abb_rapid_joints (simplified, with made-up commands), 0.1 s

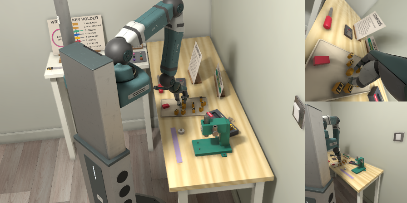R joints -4 69 126 -54 -14, 444 36 45, 4 -14 -99, 96 26 0, 16, tips 15 25 125, 15 68 125, 7 43 74. Torso joints 817. Base. Camera -763 -1200 1275, 52 64 -57, 74 -67 -7
MoveAbsJ [-4.3,69.5,126.3,-53.7,-13.8], v10, fine, tool0;
g_MoveTo 15.8;
Set_thumb [15.2,25.1,124.7];
Set_index [15.0,68.2,125.4];
Set_middle [6.5,43.5,74.2];
Set_torso [816.9];
Set_base [0.0,0.0,0.0];

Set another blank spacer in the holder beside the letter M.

MoveAbsJ [-4.3,70.0,125.4,-53.5,-13.1], v40, fine, tool0;
g_MoveTo 15.5;
Set_thumb [15.3,24.8,124.7];
Set_index [15.7,68.3,125.5];
Set_middle [6.5,43.6,73.8];
Set_base [0.2,0.0,0.0];
